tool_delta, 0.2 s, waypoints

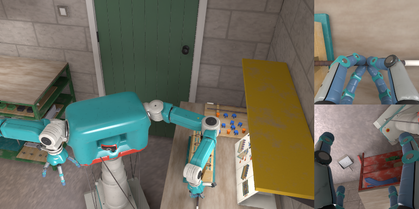R -402 998 789, 0 100 0, 93 0 36, 126, tips 0 -73 123, 72 0 123, 0 72 123, -72 0 123. L 226 1258 850, 23 97 12, 55 -3 -83, 7, tips 0 10 121, 11 0 122, 0 -10 122, -11 0 122. Base. Camera 1287, 1 62 78, 100 -1 0

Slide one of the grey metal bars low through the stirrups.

L521481488496496499493t500472477i462500460m500540458r537500460 B499500500
